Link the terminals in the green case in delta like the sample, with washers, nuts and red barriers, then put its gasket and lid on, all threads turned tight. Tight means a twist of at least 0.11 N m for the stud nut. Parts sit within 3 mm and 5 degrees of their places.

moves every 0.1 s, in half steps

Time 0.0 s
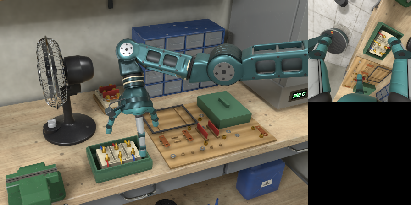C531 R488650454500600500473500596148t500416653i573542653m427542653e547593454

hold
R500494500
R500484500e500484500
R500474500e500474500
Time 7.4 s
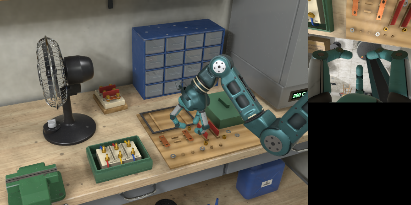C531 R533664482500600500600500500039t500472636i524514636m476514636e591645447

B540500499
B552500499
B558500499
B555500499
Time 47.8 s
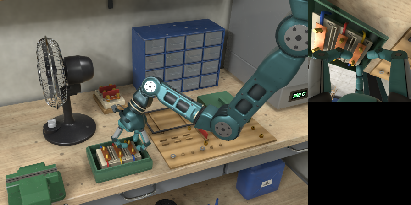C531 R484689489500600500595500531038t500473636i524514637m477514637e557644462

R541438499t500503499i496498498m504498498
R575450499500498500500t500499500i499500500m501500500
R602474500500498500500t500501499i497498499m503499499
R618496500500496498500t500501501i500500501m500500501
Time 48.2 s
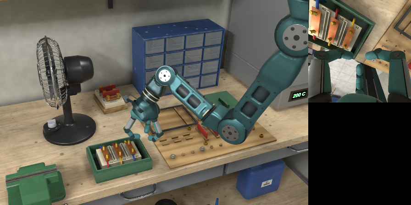C531 R497680488499600500594501533032t500474636i521512636m479512636e565647460

R616510500498496498500t500501500i498499500m502499500
R596534499498496498500t500501501i501501501m499500501
R571554500
R540560501500498498500
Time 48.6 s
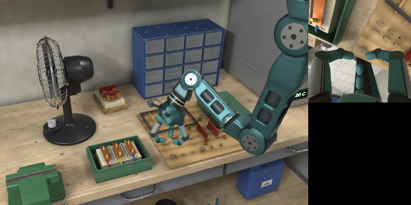C531 R517685488499600500594501535031t500476637i520512637m480512636e579651452

R518554499
R504540499
R500526500
R500512502
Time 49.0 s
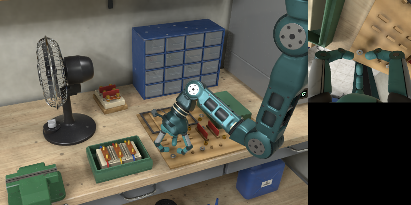C531 R520694488500600500593500536031t500476637i521512637m479512636e582651450

hold
R500500500
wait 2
R500506500
R500512500
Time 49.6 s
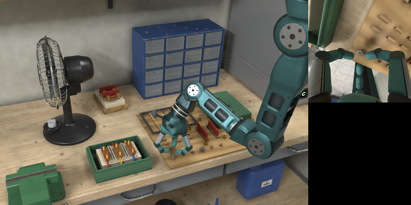C531 R520695488500600500593500536031t500476637i521512637m479512636e582651450

R502516498
R500516498
R500516500
R500518500
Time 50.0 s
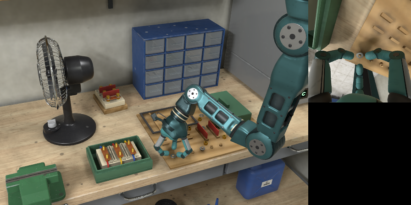C531 R520698488500600500593500536031t500476637i521512637m479512636e583651449

R500520500
R500518500
R500512500
hold
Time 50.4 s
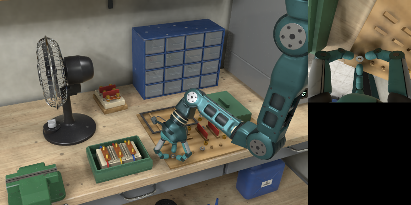C531 R520701488500600500593500536031t500476637i521512637m479512636e583651449

hold
Rt500503500i497498500m502499500
Rt500505500i495497500m504498500
Rt500505500m504498500
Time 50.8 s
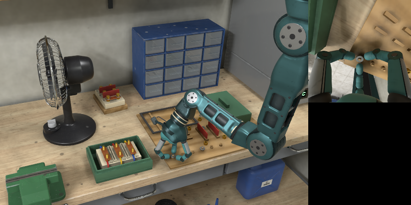C531 R520702488500600500593500536025t500480637i518510637m482511636e583651449

Rt500504500i495497500m504498500
Rt500504500i495497500m504498500
Rt500504500i495497500m504498500
Rt500504500i495497500m504498500
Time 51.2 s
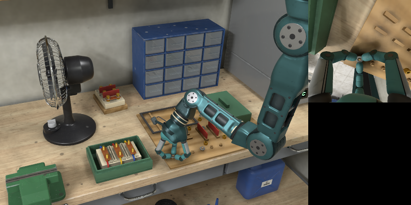C531 R520702488500600500593500536015t500484637i513507637m485509637e583651449

Rt500500499i498499499m501499499
Rt500501498i496498497m504498497
Rt500502497i495497495m505497496
hold
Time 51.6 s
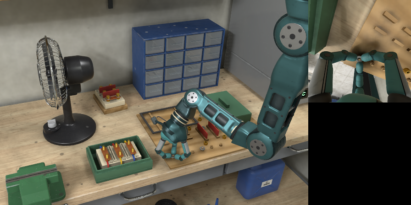C531 R520701488500600500593500536014t500484636i512507636m486508636e583651449

R500496500i496498497m504498497
R500490500t500501499i497498498m503498498
R500482500
R500478500
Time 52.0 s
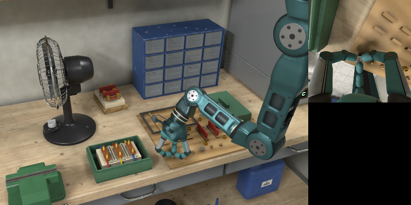C531 R520699488500600500593500536014t500484636i512507636m486508636e583651449

R500480500
R500486500
R500492500
hold
